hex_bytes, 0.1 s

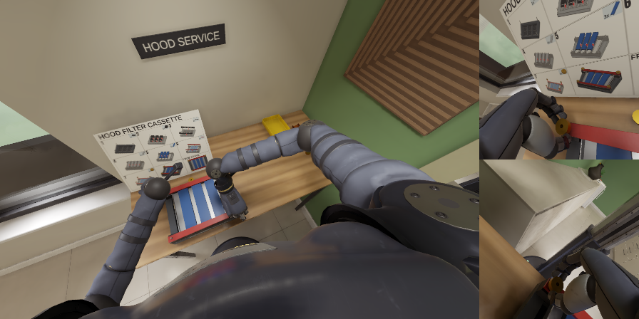R -4 659 175, 0 100 0, 55 0 -83, 23, tips 15 29 125, 24 67 126, 7 68 126, -10 40 66, -21 39 59. L -334 659 248, 0 100 0, 86 0 -51, 23, tips 15 -25 124, 24 -64 126, 6 -63 126, -10 -40 66, -22 -40 59. Base. Head -18 58. Camera 746, 0 85 53, 100 0 0

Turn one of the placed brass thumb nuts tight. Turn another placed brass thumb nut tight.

8058038037FE801A4BEF28028267FA7FA7EA7FA8007E87F98008017E67FB8067EA7FF7F77FC8007F6A4AEC57FF7C57FA7FC8147F88008008008008008008068007F3800800800800800
